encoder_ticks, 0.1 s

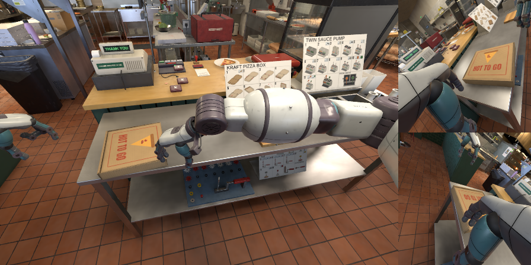R joints 96 47 -85 126 62 -57 27, 569 -8 134, 0 0 -100, 57 82 0, 77, tips 21 9 153, 34 106 155, 9 107 154. L joints 69 74 -46 95 102 -57 -34, 701 468 176, 7 -6 -100, -72 69 -9, 54, tips 21 -7 153, 21 -109 155, 8 -54 93. Torso joints 497. Base. Head -11 42. Camera 186 -17 611, 72 -15 -67, -20 -98 0
3139,2588,1075,3477,2758,1405,2355,77,21,9,153,34,106,155,9,107,154,2827,2893,1530,3128,3204,1395,1665,54,21,-7,153,21,-109,155,8,-54,93,497,0,0,2048,1917,2531

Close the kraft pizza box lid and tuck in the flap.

3140,2655,1094,3536,2695,1346,2501,77,21,9,153,34,107,154,9,107,154,2829,2893,1530,3128,3203,1394,1666,54,21,-7,153,21,-109,155,9,-54,93,497,0,0,2048,1918,2531
